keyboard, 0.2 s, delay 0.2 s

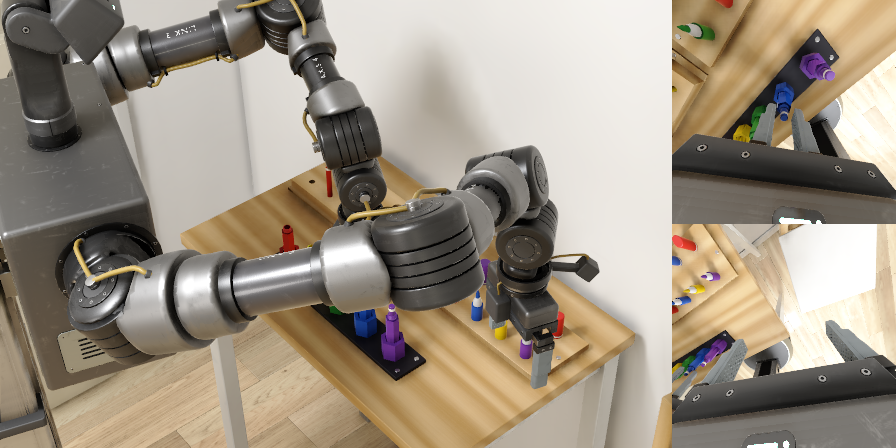R 195 1103 1062, 0 100 0, 35 0 -94, 110. L -12 1205 1313, 0 100 0, -38 0 -93, 24. Base. Camera 1316, -3 64 77, 100 5 0

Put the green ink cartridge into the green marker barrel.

L> r14 w3
